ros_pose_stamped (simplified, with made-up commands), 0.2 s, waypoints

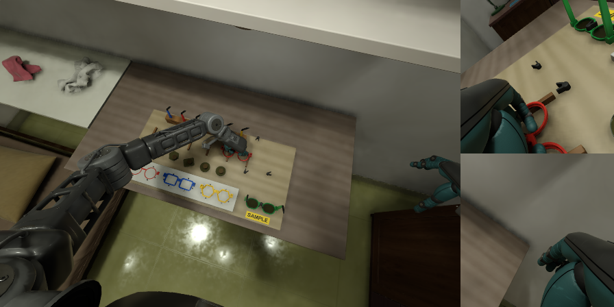R 449 -409 341, 0 0 -100, 100 0 0, 96, tips 15 -12 123, 21 106 124, 4 106 125, -13 107 122. L 517 83 22, 0 0 -100, -2 100 0, 8, tips 18 -30 107, 18 -63 108, 7 -44 68, -10 -40 60. Base. Head 17 69. Camera 213 17 821, 35 11 -93, 30 -96 0
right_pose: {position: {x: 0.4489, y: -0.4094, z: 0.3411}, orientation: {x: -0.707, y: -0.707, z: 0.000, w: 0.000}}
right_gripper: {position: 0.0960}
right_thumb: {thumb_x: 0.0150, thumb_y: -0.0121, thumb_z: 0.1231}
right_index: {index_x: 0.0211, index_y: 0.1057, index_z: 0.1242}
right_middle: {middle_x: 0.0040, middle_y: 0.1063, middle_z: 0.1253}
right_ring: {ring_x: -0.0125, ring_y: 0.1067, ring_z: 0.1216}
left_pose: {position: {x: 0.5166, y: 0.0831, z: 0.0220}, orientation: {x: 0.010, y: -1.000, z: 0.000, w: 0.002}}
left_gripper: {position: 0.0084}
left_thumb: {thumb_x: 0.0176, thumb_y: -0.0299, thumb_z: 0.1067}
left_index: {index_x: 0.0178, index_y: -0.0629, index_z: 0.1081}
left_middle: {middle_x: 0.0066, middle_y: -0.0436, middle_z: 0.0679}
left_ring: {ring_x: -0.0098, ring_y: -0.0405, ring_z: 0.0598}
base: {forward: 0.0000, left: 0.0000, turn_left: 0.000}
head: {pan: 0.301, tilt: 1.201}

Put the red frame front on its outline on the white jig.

right_pose: {position: {x: 0.4490, y: -0.4093, z: 0.3412}, orientation: {x: -0.707, y: -0.707, z: 0.000, w: 0.000}}
right_thumb: {thumb_x: 0.0149, thumb_y: -0.0120, thumb_z: 0.1231}
left_pose: {position: {x: 0.5166, y: 0.0837, z: 0.0318}, orientation: {x: 0.011, y: -1.000, z: 0.000, w: 0.002}}
left_gripper: {position: 0.0000}
left_thumb: {thumb_x: 0.0177, thumb_y: -0.0365, thumb_z: 0.1035}
left_index: {index_x: 0.0190, index_y: -0.0565, index_z: 0.1051}
left_middle: {middle_x: 0.0066, middle_y: -0.0436, middle_z: 0.0653}
left_ring: {ring_x: -0.0098, ring_y: -0.0415, ring_z: 0.0572}
